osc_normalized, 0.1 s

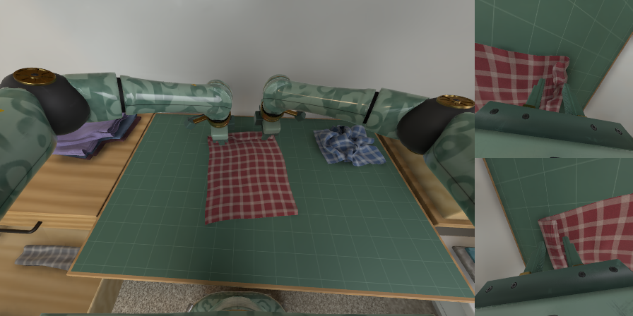R 649 -95 839, 34 3 -94, -94 -7 -34, 35. L 626 57 837, 33 2 -94, 94 7 33, 35. Base. Head 0 52. Camera 179 0 1281, 62 0 -78, 0 -100 0

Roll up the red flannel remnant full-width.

[-0.027, -0.001, 0.066, -0.007, 0.038, 0.001, 0.27, -0.025, -0.004, 0.067, -0.008, 0.039, -0.001, 0.27, 0.000, 0.000, 0.000, 0.000, 0.000]
